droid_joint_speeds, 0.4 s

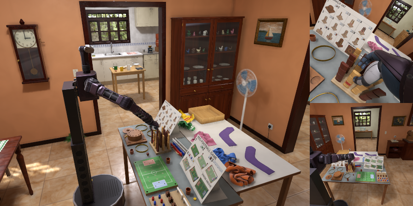R joints 68 41 -116 70 49 -9 66, 555 -196 200, -4 25 -97, 99 13 0, 32, tips 13 17 104, 20 62 105, 5 61 106, -9 34 56, -18 33 50. Torso joints 926. Base. Camera 46 -1751 1127, 30 88 -38, 95 -33 -2

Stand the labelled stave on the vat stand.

[-0.16, -0.21, -0.06, -0.38, 0.07, 0.20, -0.02, 0.60, 0.000, 0.000, 0.000, 0.000, 0.000, 0.000, 0.000, 0.000, 0.000, 0.000, 0.000, 0.000, 0.000, 0.000, 0.000, 0.000, 0.000, 0.000, 0.000]
